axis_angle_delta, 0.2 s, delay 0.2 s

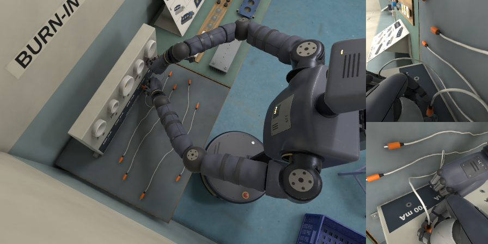R 676 -246 137, 70 -52 -49, 16 78 -61, 0, tips 20 39 122, 17 54 124, 6 44 71, -10 40 63, -21 39 57. L 684 -139 54, 78 -12 -61, 21 98 7, 14, tips 15 -26 124, 15 -68 125, 7 -43 74, -10 -40 66, -21 -39 59. Base. Camera 430 367 1105, 2 -34 -94, -97 -24 6

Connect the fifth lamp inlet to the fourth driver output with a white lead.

right position: -1.2 0.9 0.5; gripper: 1.6; thumb: -0.5 -1.6 0.2; index: -0.2 1.5 0.1; middle: 0.0 0.0 0.2; ring: 0.0 0.0 0.2; little: 0.0 0.0 0.1
left position: 0.0 0.0 0.0; gripper: 1.4; thumb: 0.0 0.0 0.0; index: 0.0 0.1 0.0; middle: 0.0 0.0 0.0; ring: 0.0 0.0 0.0; little: 0.0 0.0 0.0
base: 0.0 0.0 0.0
